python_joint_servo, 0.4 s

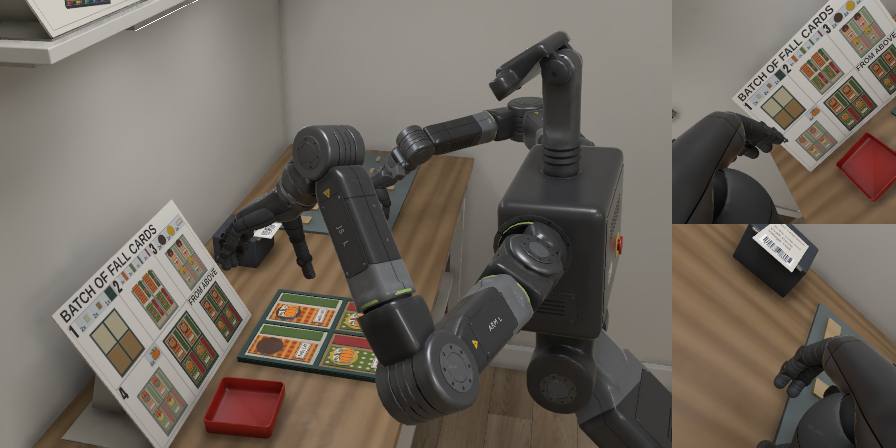R joints 86 67 -86 118 58 -61 49, 489 -264 880, 0 0 -100, 99 16 0, 47, tips 15 16 125, 23 78 125, 6 78 125, -10 40 66, -21 39 60. L joints 120 84 -63 110 94 -104 26, 360 422 1168, 0 0 -100, -100 0 0, 96, tips 15 12 123, 21 -106 124, 4 -106 125, -13 -107 122, -28 -104 102. Torso joints 234. Base. Camera -127 1231 1725, 38 -80 -47, -91 -41 -3
right.servo_j([1.504, 1.172, -1.494, 2.058, 1.013, -1.072, 0.854])
right.gripper.move(0.047)
right.move_thumb(0.015, 0.016, 0.125)
right.move_index(0.023, 0.078, 0.125)
right.move_middle(0.006, 0.078, 0.125)
right.move_ring(-0.010, 0.040, 0.066)
right.move_little(-0.021, 0.039, 0.060)
left.servo_j([2.089, 1.463, -1.097, 1.912, 1.635, -1.815, 0.452])
left.gripper.move(0.096)
left.move_thumb(0.015, 0.012, 0.123)
left.move_index(0.021, -0.106, 0.124)
left.move_middle(0.004, -0.106, 0.125)
left.move_ring(-0.013, -0.107, 0.122)
left.move_little(-0.028, -0.104, 0.102)
torso.move(0.234)
base.move(0.000, 0.000, 0.000)

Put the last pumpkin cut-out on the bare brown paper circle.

right.servo_j([1.484, 1.266, -1.473, 1.868, 1.160, -0.937, 0.569])
right.gripper.move(0.048)
right.move_middle(0.006, 0.077, 0.126)
left.servo_j([2.088, 1.465, -1.098, 1.913, 1.634, -1.813, 0.452])
